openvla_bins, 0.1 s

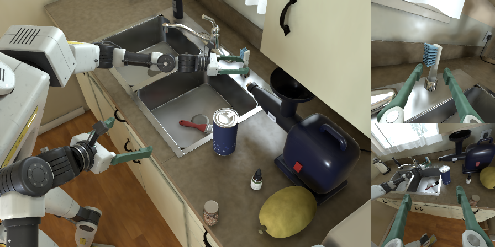R -152 37 974, 51 -23 83, 77 55 -32, 124. L 249 -253 1580, 99 1 11, 6 78 -62, 58. Camera 2066, -5 -62 -78

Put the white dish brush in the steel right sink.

128 128 128 128 128 128 255 128 128 128 128 128 128 119
